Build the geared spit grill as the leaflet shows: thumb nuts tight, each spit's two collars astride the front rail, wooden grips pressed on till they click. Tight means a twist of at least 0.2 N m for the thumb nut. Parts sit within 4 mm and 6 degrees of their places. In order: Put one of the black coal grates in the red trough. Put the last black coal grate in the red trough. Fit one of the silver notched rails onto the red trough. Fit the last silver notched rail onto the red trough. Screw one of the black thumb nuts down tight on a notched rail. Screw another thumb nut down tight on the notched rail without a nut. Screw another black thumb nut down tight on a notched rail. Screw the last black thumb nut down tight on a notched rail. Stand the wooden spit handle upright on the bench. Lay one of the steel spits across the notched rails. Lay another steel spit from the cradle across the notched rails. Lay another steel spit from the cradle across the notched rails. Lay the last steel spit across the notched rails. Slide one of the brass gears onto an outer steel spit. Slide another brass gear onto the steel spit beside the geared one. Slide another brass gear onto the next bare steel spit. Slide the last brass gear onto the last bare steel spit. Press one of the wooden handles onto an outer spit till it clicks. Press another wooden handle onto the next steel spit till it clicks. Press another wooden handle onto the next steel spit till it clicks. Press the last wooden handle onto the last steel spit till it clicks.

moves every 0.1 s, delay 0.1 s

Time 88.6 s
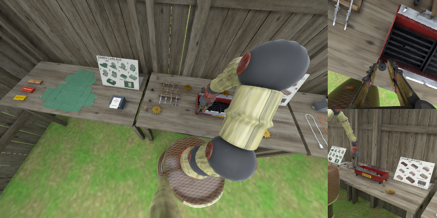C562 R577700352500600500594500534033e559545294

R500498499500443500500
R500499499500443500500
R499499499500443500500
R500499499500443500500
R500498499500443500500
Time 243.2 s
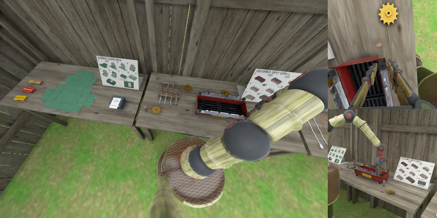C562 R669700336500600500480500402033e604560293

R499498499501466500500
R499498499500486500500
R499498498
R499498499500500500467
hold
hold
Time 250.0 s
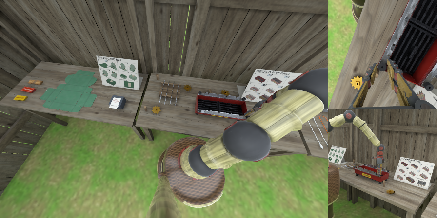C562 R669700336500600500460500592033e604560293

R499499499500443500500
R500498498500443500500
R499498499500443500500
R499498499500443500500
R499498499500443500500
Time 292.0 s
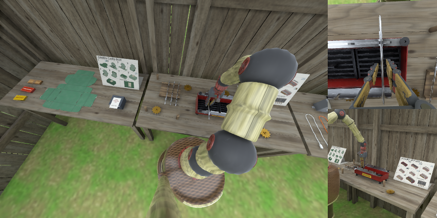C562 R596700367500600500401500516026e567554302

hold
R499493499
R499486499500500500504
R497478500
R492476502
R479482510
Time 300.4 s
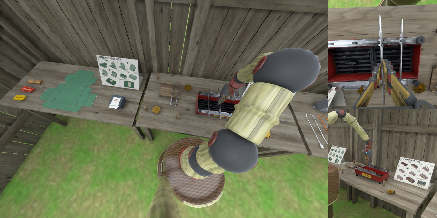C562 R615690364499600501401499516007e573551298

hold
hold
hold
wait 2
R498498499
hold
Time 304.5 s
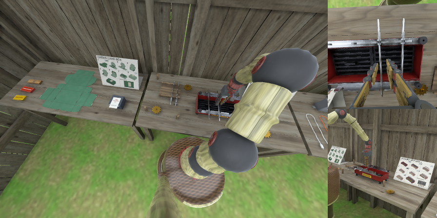C562 R613691365500600501401500516030e573551298

R453499525
R450499527500500500500
R449499527
R448499526
R449501526
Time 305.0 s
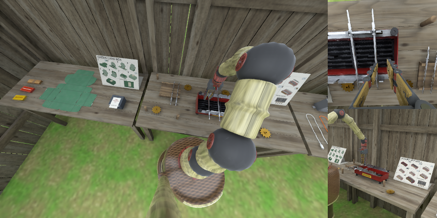C562 R589690378501600500401501516030e564551303

R449503526
R449506526
R449507527
R450509526
R450510526501501501500
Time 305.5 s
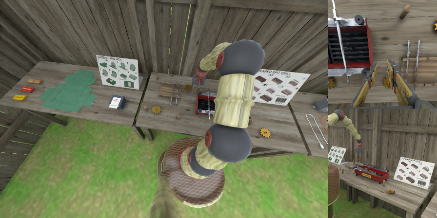C562 R564693392501600500401501516030e555555312

R451512526
R451514526
R451515526
R452515526
R457514523
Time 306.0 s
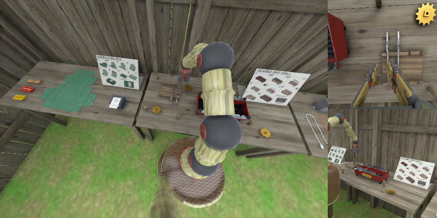C563 R538701405501600500401501517030e544563324

R463512519
R474507514
R485503508
R494501503
hold
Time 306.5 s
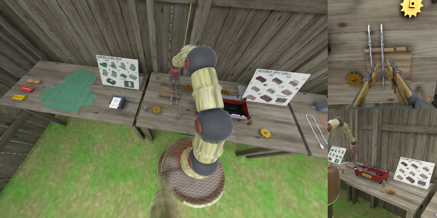C563 R524706413501600500401501517030e536570331

hold
hold
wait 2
R502498499
R503498499
hold
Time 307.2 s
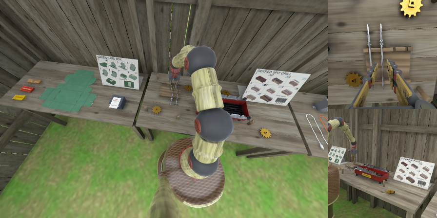C563 R524706413500600500401500517030e536571331

hold
hold
R500512499
R500524498
R500533497
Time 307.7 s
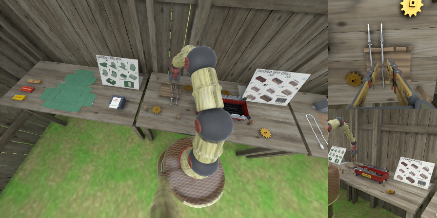C562 R524707414500600501401500517030e536571332

R501528500500500500500
R501523499
R501516499
R501510498
R501505498
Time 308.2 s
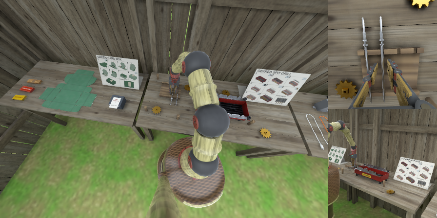C563 R524722413500600499401500517030e535580337

R501502499
hold
hold
R500498499500500500470
hold
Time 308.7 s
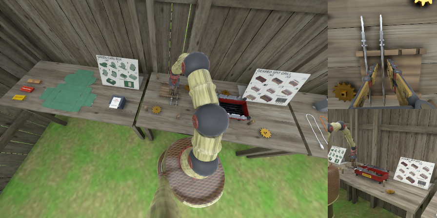C563 R524724413500600500401500517030e535581338

hold
hold
hold
hold
hold
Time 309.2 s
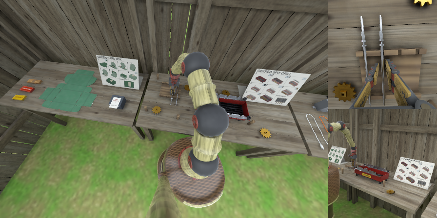C563 R524724413500600500401500517018e535581338

hold
hold
hold
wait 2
R501493499
R502486499
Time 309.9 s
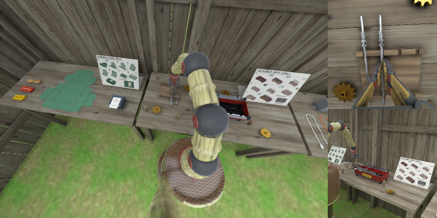C563 R524724413500600500401500517007e535581338

R505478497
R510473493
R522473485
R535476477
R543479472
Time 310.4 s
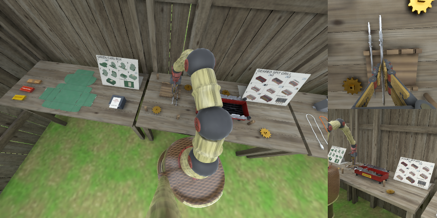C563 R528714410500600500401500517007e538573332

R545477472
R545477472
R545477471
R545478470
R545477471
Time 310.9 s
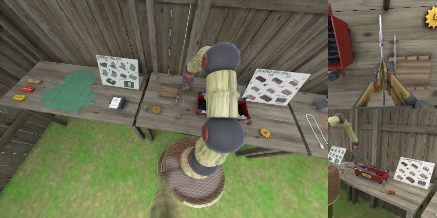C563 R550704396500600500401500517007e549561320

R546479472
R547480473
R548483473
R550485475
R551488477
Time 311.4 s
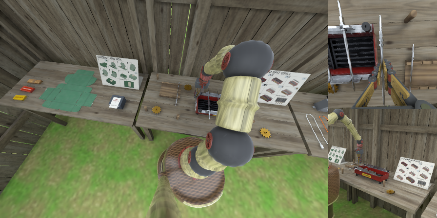C562 R574694382499600500401499517007e558552307

R552490478
R553492479
R554493480500499499500
R554496481
R554497482
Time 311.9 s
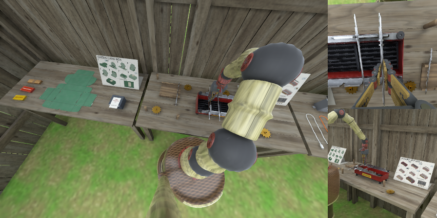C562 R600690372499600500401499517007e568550301

R554498482
R553498483
R549498484
R542498486
R530498490
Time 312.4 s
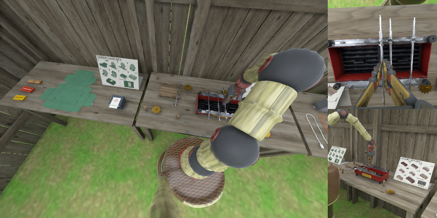C562 R626690363499600500401499516007e579552299

R518498494
R508498497
hold
hold
hold
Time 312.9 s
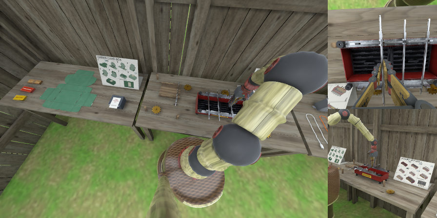C562 R636690360500600500401500516007e583554298

hold
hold
R498497499
hold
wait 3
R499503499
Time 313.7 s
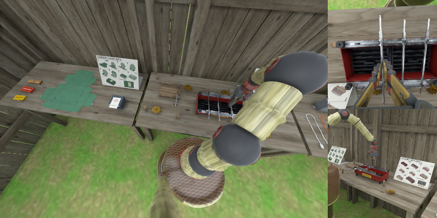C562 R635690360500600500401500516007e583553298

R498507498
R498509498
R499507499
R499507499
R499507499
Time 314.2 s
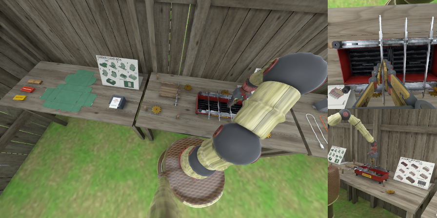C562 R635694360500600500401500516007e584555300

R499507499
R499506499
R499506499
R499505498
hold
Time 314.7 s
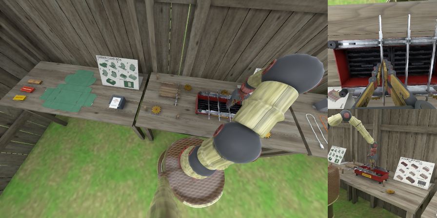C562 R635698361500600500401500516007e585557301

hold
hold
R499498499500500500519
hold
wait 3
R499498499
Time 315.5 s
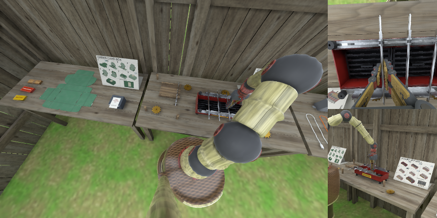C562 R635699360500600500401500516011e586558302

hold
hold
hold
hold
R499493499
R498486499500500500504
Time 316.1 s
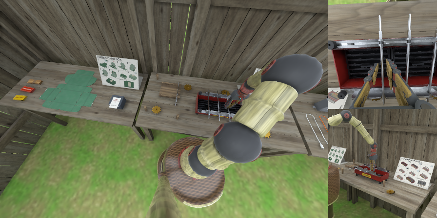C562 R635699360500600500401500516026e586558302

R496478500
R491475503
R478481510
R464491518
R454499522
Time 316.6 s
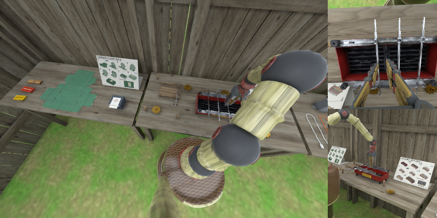C562 R629690364500600500401500516026e581553300

R451499525
R450498524
R450498524
R450498524
R450498525
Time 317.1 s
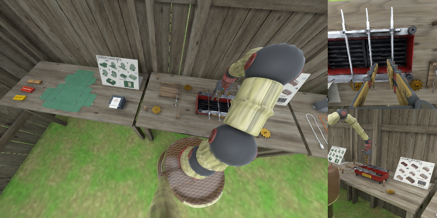C562 R605690376501600499401501516030e571552304

R450498525501501501500
R450499525
R450500525
R450502524
R450504524
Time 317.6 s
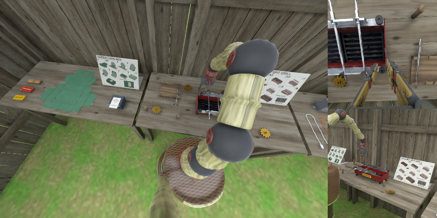C562 R579691389501600499401501517030e561553310

R450507525
R451510525
R452513524
R453516523
R455519522
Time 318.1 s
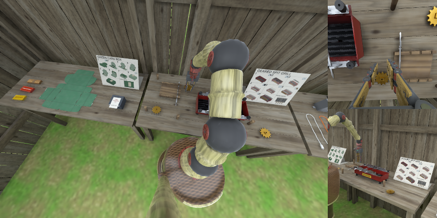C563 R554696402501600499401501517030e551559320

R460519520
R466518517501501500500
R476513511
R486508506501500501500
R495502502
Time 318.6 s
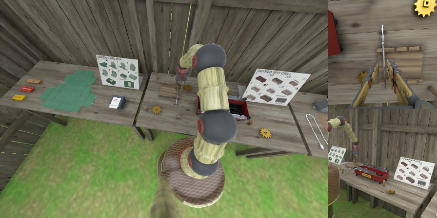C563 R537705410501600500402501518030e542568329

hold
R501498500
hold
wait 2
R501498499
R502498499
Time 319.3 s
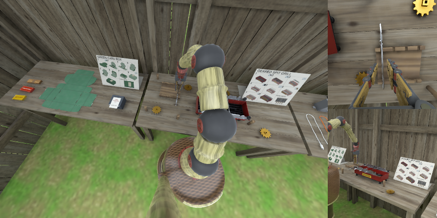C563 R536706411500600500402500518030e542569330

hold
hold
hold
R500511499
R500524498
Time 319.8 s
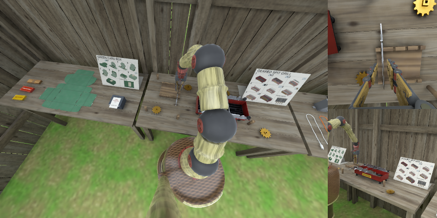C563 R537706411500600500402500518030e542569330

R500532497
R500530498
R500523498
R500516498
R500509499
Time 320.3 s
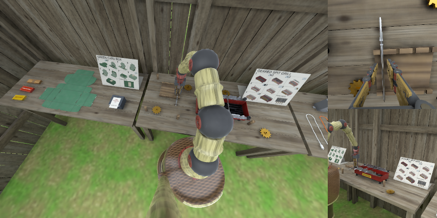C563 R536721411500600500402500518030e542576336

R500506498
R500502499
hold
R501499499500500500470
hold
hold
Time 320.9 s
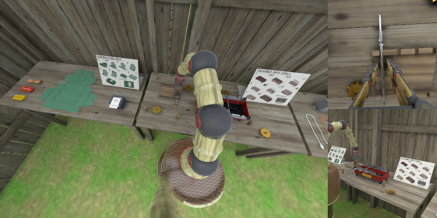C563 R536724411500600500402500518030e541579337

hold
hold
hold
hold
hold
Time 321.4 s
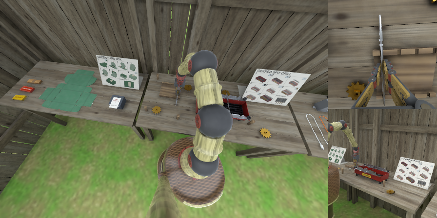C563 R536724411500600500402500518007e541579337

hold
hold
R500492499
R501486499
R503477498
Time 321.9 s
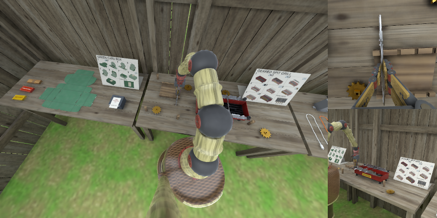C563 R536722410500600500402500518007e541578337

R508472495
R519467491
R530467486
R538466482
R541465481
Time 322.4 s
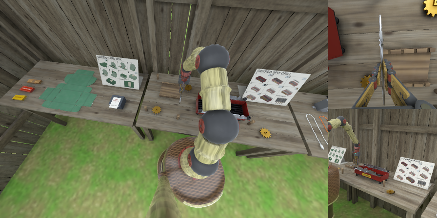C563 R545708406500600501402500518007e545569329

R543466480
R544470480
R546475479
R548480478499499499500
R549485476
